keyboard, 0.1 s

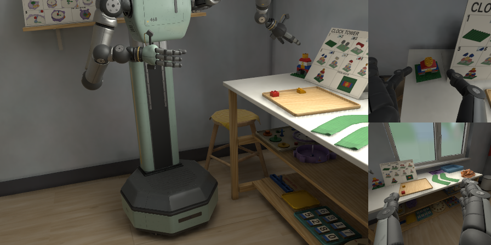R -30 232 1432, 99 7 -12, -12 2 -99, 126, tips 0 -75 145, 23 74 147, 0 74 147, -23 74 147. L 578 297 2030, 77 62 12, 16 -1 -99, 73, tips 0 46 145, 23 -101 130, 0 -45 147, -23 -99 132. Base. Camera 1253, -2 34 94, 100 7 0

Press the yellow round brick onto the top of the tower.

L> a1 f1 s1 z7
